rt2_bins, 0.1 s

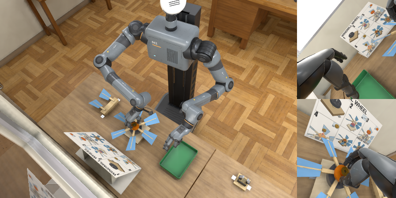R 504 -32 114, 0 0 -100, 87 -49 0, 35, tips 17 21 124, 26 72 125, 6 72 125, -13 40 66. L 526 264 177, 41 3 -91, -86 35 -37, 96, tips 17 13 122, 29 -106 123, 6 -107 125, -13 -41 67. Base. Camera 948 499 1397, -42 -36 -83, -52 85 -10

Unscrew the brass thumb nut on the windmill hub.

0 128 128 127 128 128 128 164 128 128 128 128 128 128 128 128 128 128 128 128 128 128 128 128 128 128 0 128 128 128 128 128 128 128 128 128 128 128 128 128 128 128
